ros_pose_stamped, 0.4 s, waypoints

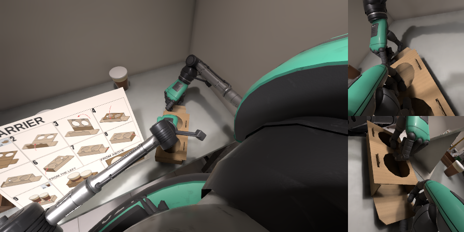R 414 -309 25, 0 9 -100, -14 99 9, 23, tips 15 20 107, 17 71 107, 7 44 74, -10 40 66, -21 39 59. L 299 -211 48, -1 0 -100, -77 64 0, 6, tips 17 -31 106, 18 -60 107, 6 -43 69, -10 -41 62, -22 -40 56. Base. Head -36 54. Camera 79 -43 593, 44 -35 -83, -59 -81 3
right_pose: {position: {x: 0.4136, y: -0.3089, z: 0.0247}, orientation: {x: -0.072, y: 0.996, z: 0.044, w: 0.003}}
right_gripper: {position: 0.0228}
right_thumb: {thumb_x: 0.0146, thumb_y: 0.0199, thumb_z: 0.1066}
right_index: {index_x: 0.0170, index_y: 0.0715, index_z: 0.1074}
right_middle: {middle_x: 0.0065, middle_y: 0.0439, middle_z: 0.0740}
right_ring: {ring_x: -0.0099, ring_y: 0.0399, ring_z: 0.0659}
right_little: {little_x: -0.0213, little_y: 0.0390, little_z: 0.0595}
left_pose: {position: {x: 0.2994, y: -0.2109, z: 0.0483}, orientation: {x: 0.423, y: -0.906, z: 0.000, w: 0.004}}
left_gripper: {position: 0.0057}
left_thumb: {thumb_x: 0.0169, thumb_y: -0.0310, thumb_z: 0.1058}
left_index: {index_x: 0.0182, index_y: -0.0600, index_z: 0.1071}
left_middle: {middle_x: 0.0063, middle_y: -0.0434, middle_z: 0.0686}
left_ring: {ring_x: -0.0101, ring_y: -0.0406, ring_z: 0.0616}
left_little: {little_x: -0.0215, little_y: -0.0398, little_z: 0.0557}
base: {forward: 0.0000, left: 0.0000, turn_left: 0.000}
head: {pan: -0.628, tilt: 0.943}

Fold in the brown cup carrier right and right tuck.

right_pose: {position: {x: 0.4029, y: -0.2990, z: 0.0427}, orientation: {x: -0.071, y: 0.996, z: 0.047, w: 0.000}}
right_gripper: {position: 0.0180}
right_thumb: {thumb_x: 0.0201, thumb_y: 0.0243, thumb_z: 0.1045}
right_index: {index_x: 0.0170, index_y: 0.0715, index_z: 0.1073}
right_middle: {middle_x: 0.0065, middle_y: 0.0439, middle_z: 0.0742}
right_ring: {ring_x: -0.0100, ring_y: 0.0398, ring_z: 0.0658}
right_little: {little_x: -0.0210, little_y: 0.0390, little_z: 0.0595}
left_pose: {position: {x: 0.3004, y: -0.2116, z: 0.0450}, orientation: {x: 0.424, y: -0.906, z: -0.002, w: 0.004}}
left_gripper: {position: 0.0026}
left_thumb: {thumb_x: 0.0178, thumb_y: -0.0325, thumb_z: 0.1050}
left_index: {index_x: 0.0186, index_y: -0.0565, index_z: 0.1063}
left_middle: {middle_x: 0.0062, middle_y: -0.0435, middle_z: 0.0685}
left_ring: {ring_x: -0.0101, ring_y: -0.0407, ring_z: 0.0617}
left_little: {little_x: -0.0203, little_y: -0.0399, little_z: 0.0551}
